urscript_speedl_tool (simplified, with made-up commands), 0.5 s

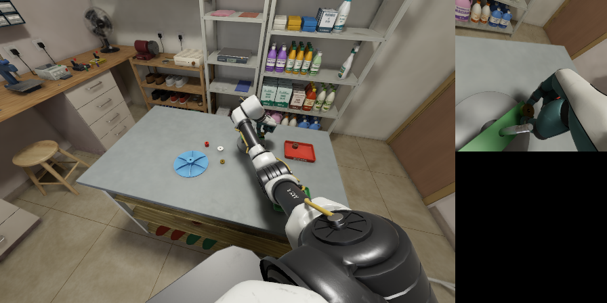R 188 540 644, 0 100 1, 87 0 49, 8, tips 13 30 124, 15 62 125, 7 44 65, -9 41 57, -21 40 52. Base. Head -33 45. Camera 1460, 1 73 69, 100 -1 0

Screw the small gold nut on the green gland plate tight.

speedl(in_tool([-0.001, 0.001, 0.000, 0.01, 0.00, 0.20]), a=5)
rq_move(255)
set_thumb([0.003, 0.001, 0.000])
set_index([0.000, 0.000, 0.000])
set_middle([0.000, 0.002, -0.003])
set_ring([-0.001, 0.005, -0.002])
set_little([-0.001, 0.003, -0.003])
set_base([0.000, 0.000, 0.000])
set_head([0.00, 0.00])
